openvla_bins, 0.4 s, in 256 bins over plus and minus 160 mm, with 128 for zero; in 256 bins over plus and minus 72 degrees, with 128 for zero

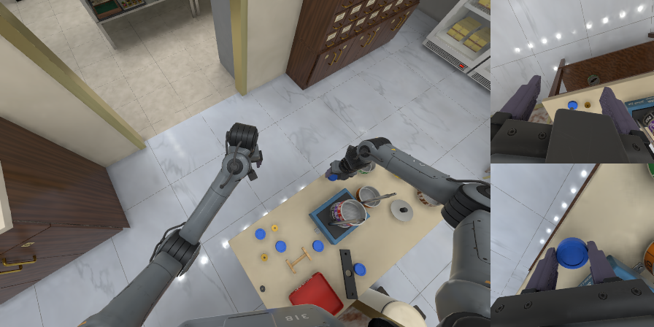R 422 58 892, 0 36 93, 98 18 -7, 46. L -5 5 696, 0 36 93, 99 -10 4, 94. Base. Camera 911, 0 -36 -93

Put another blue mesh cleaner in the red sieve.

112 148 45 128 129 129 100 128 128 128 128 128 128 255 128 128 128
